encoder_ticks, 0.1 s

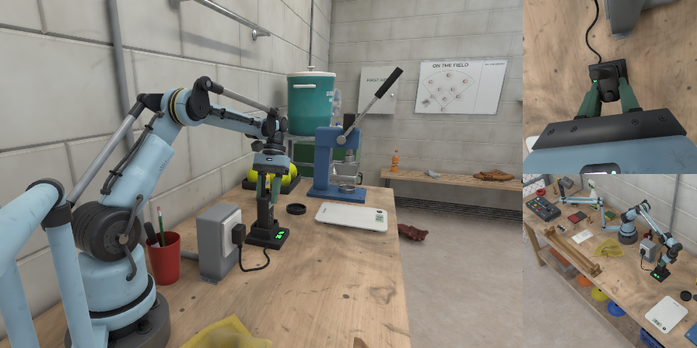R joints -34 45 105 -4 112 -12, 376 233 123, -27 -26 -93, -70 71 0, 33. Camera 66 -458 412, 38 88 -28, 92 -39 0
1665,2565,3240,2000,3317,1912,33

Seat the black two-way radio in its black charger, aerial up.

1665,2566,3240,2000,3317,1912,60
